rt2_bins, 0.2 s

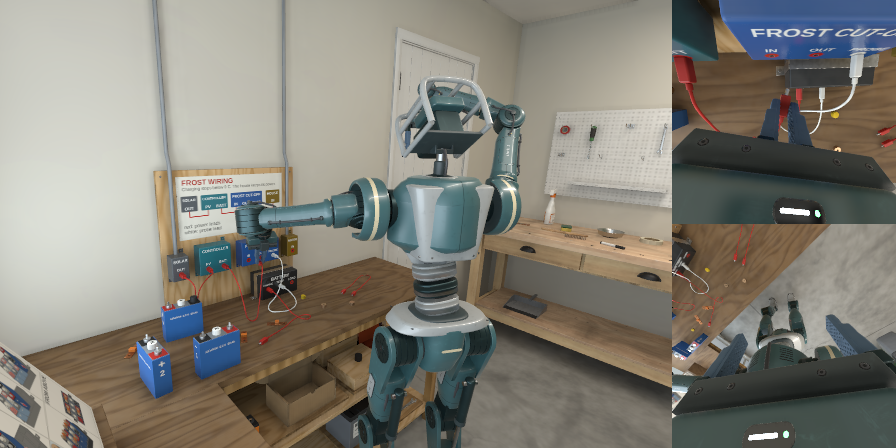R 337 -103 639, 0 0 -100, 0 -100 0, 110. L 468 494 191, 34 7 -94, 22 -98 0, 13. Base. Camera -898 559 654, 94 -26 -22, -26 -97 3

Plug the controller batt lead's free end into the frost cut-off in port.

0 128 128 128 128 128 128 0 136 136 128 127 128 165 255 128 128 128
